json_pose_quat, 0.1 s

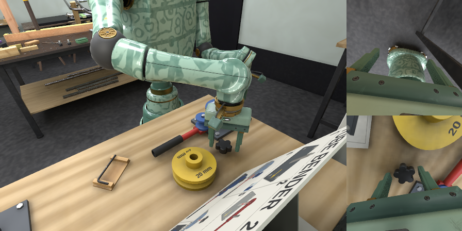R 543 -260 848, 1 0 -100, -92 -40 -1, 62. L 395 114 754, 0 0 -100, 0 -100 0, 110. Base. Camera 739 -648 1252, -58 57 -58, 73 68 -6
{"right": {"position": [0.543, -0.260, 0.848], "rotation": [0.003, -0.837, 0.548, -0.001], "gripper": 0.062}, "left": {"position": [0.395, 0.114, 0.754], "rotation": [0.000, -1.000, 0.000, 0.000], "gripper": 0.110}, "base": [0.000, 0.000, 0.000]}

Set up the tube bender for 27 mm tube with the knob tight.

{"right": {"position": [0.544, -0.260, 0.844], "rotation": [0.002, -0.835, 0.550, -0.005]}}
